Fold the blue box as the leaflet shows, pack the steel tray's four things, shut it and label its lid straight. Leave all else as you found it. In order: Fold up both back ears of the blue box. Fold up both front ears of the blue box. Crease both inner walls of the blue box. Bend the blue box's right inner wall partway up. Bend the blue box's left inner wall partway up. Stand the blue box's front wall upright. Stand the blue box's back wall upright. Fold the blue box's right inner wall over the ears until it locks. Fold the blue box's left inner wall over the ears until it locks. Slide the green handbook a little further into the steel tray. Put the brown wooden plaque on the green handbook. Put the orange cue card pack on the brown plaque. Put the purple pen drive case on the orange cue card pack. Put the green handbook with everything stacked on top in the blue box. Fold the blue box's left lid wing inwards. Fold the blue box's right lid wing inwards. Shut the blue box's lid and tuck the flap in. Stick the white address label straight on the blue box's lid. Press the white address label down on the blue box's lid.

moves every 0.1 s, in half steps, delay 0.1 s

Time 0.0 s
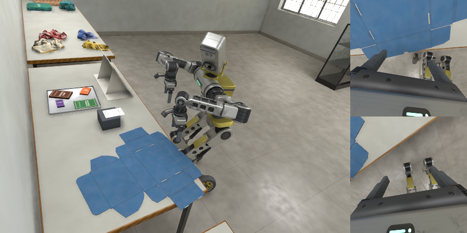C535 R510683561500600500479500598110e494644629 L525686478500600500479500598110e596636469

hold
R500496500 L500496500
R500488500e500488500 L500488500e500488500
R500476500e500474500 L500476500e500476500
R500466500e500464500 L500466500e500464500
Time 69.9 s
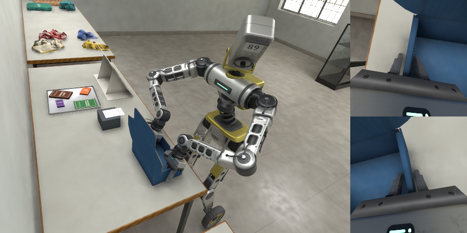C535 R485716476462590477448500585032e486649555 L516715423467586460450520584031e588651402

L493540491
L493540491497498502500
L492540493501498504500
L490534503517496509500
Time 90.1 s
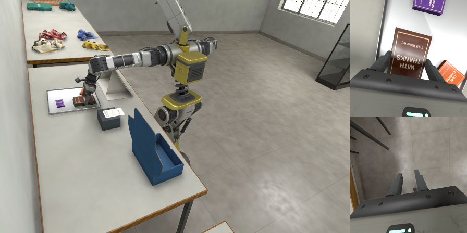C535 R506686708478593530580500560032e590629703 L372714569470594484453500588086e415624523

hold
hold
hold
L500498503502498499500
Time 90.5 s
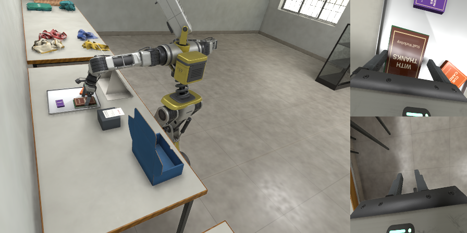C535 R506686708478593530580500560032e590629703 L372715569470594483452500588105e415624523

L496472514506488498500
L490446526511476494497
L486458547520458490500
L481484563526442485493
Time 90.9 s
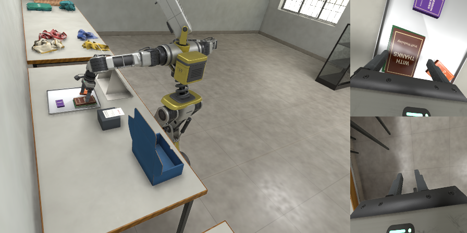C535 R507686708478593530580500560032e590629703 L370707574477596487437496577102e414623524

L477496571528436483500e471502554
L477496571529436485492
L479494573529434485500
L482498570528434483485
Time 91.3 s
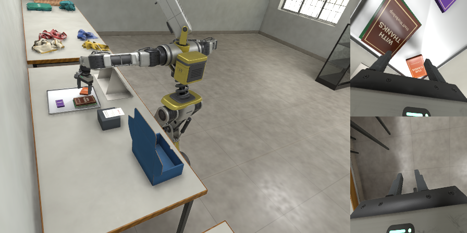C535 R506686708478593530580500560032e590629703 L366706588491600499410493542087e410624533

L479498570529436485500
L480498565527440486500
L488498540517462492500
L497500512
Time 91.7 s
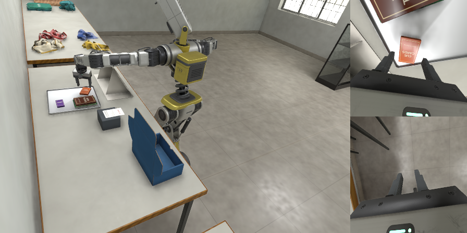C535 R506686708478593530580500560032e590629703 L362706602499599516400500496072e407627542

hold
L500500500
L500506500497500500503
L502532496482500499500
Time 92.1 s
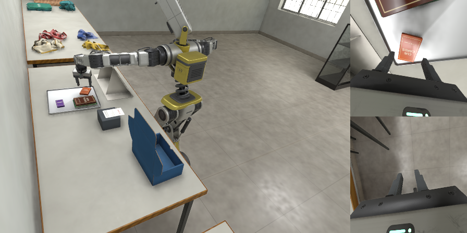C535 R506686708478593530580500560032e590629703 L362706603499599517400500494072e407627542

L502558493466502499500
L502560496473502498500
L500544497
L500522497
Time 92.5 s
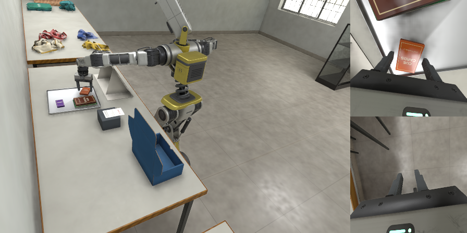C535 R506686708478593530580500560032e590629703 L362716602500600500400500495075e405631552

L502506499501500502478
hold
hold
hold
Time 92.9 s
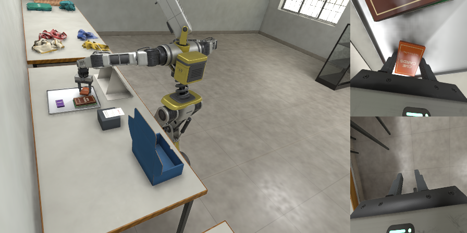C535 R506686708478593530580500560032e590629703 L362718602500600500400500495057e405632553

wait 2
L498472501
L500446497500498500500
L509448473500488500500
L517466444499478498500
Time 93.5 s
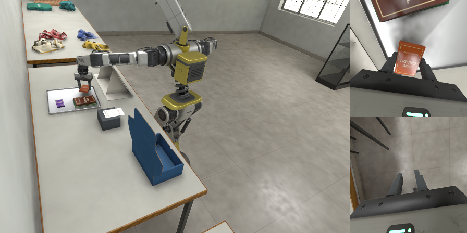C535 R506686708478593530580500560032e590629703 L362711601500600500400500493057e405629551

L520484425499472498500
L525496419500468500500
L526500416500466500500
L526500416502466499500
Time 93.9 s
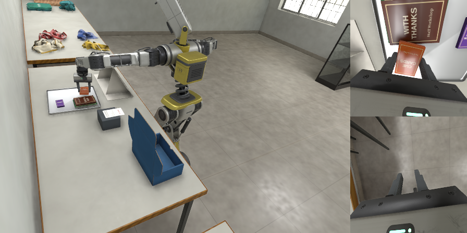C535 R506686708478593530580500560032e590629703 L368708582499600500405499468057e411625531

L524504420502468499500
L521508427499472498500
L514518456499484498500
L505526483500494500500
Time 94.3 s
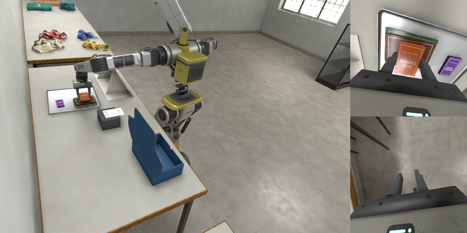C535 R506686708478593530580500560032e590629703 L372709568500600500413500451057e416623521

L500520497
L500508500500500500521
hold
hold
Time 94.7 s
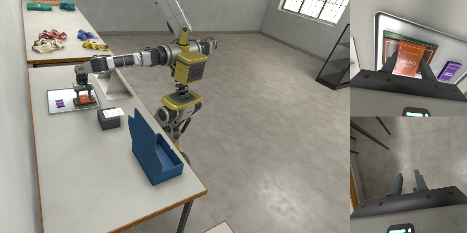C535 R506686708478593530580500560032e590629703 L373712568500600500414500449072e416623521

hold
L497496500
L483470495504500502500
L466444489509500505500
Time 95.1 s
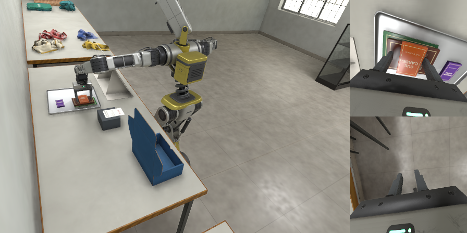C535 R506686708478593530580500560032e590629703 L372711567500600500414500450078e416623521

L438456480515500509497
L414482471520500512493
L403496467523498513500
L403498467524498514489
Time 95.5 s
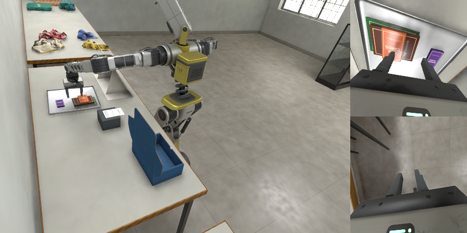C535 R506686708478593530580500560032e590629703 L354704561492598515414500449071e417622520

L402496470524500514500
L408496471521500514500
L442496482513500510500e482510532
L481498492
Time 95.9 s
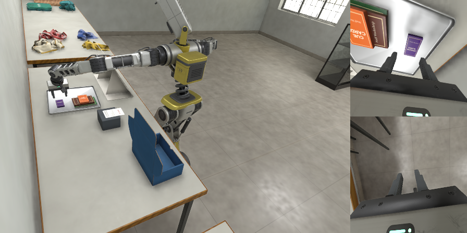C535 R506686708478593530580500560032e590629703 L337703556483594529414501449060e413625528

hold
hold
hold
hold
L501528502
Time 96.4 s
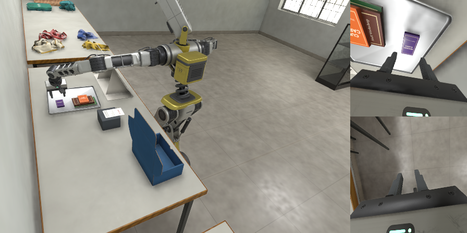C535 R506686708478593530580500560032e590629703 L336703555482594530414500449060e412625528

L502552503
L501556504
L501546502
L501536502
